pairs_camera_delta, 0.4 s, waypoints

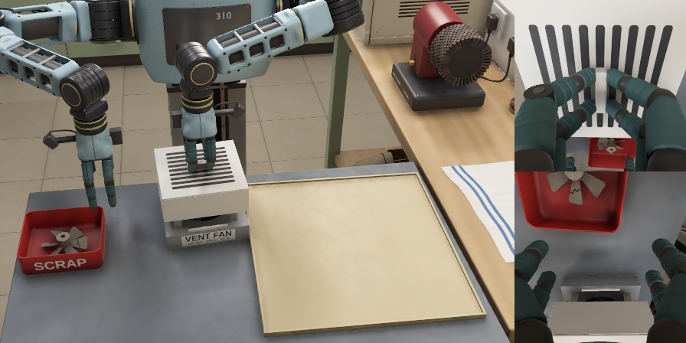R -310 23 1362, 0 79 61, -21 -60 78, 100, tips 18 -58 131, 19 58 132, -19 58 131, -19 -58 131. L -116 -20 1381, -2 79 62, 20 61 -77, 5, tips 18 11 130, 19 -10 131, -19 -10 131, -19 12 131. Base. Camera 977, 0 -79 -61

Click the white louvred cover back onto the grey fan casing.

R: position x=+0 y=+0 z=+0 grip=+1 thumb thumb_x=+0 thumb_y=+0 thumb_z=+0 index index_x=+0 index_y=+1 index_z=+0 middle middle_x=+0 middle_y=-1 middle_z=+0 ring ring_x=+0 ring_y=+0 ring_z=+0 | L: position x=+0 y=+28 z=+22 rotation rx=-0.1 ry=+0.1 rz=+0.1 grip=-5 thumb thumb_x=+0 thumb_y=-19 thumb_z=-10 index index_x=+1 index_y=+30 index_z=-19 middle middle_x=+1 middle_y=+30 middle_z=-19 ring ring_x=+1 ring_y=-30 ring_z=-18
